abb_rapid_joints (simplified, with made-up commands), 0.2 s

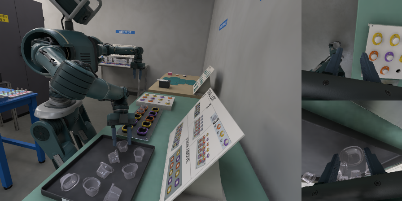R joints 80 49 -112 125 -127 98 145, 356 -279 31, 15 -48 -86, 89 44 -9, 51. L joints 94 95 -90 116 -89 94 -89, 330 449 173, 0 1 -100, 94 -35 -1, 38. Torso joints 439. Base. Camera 468 -856 414, -1 95 -31, 100 3 7
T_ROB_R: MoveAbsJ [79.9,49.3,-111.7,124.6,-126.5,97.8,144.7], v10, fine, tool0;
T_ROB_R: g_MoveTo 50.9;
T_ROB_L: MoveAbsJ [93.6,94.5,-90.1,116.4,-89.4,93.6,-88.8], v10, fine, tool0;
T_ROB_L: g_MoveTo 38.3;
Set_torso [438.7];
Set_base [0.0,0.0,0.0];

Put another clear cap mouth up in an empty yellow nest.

T_ROB_R: MoveAbsJ [79.8,49.3,-111.7,124.6,-126.5,97.7,144.7], v10, fine, tool0;
T_ROB_R: g_MoveTo 43.5;
Set_base [-0.2,0.2,0.0];
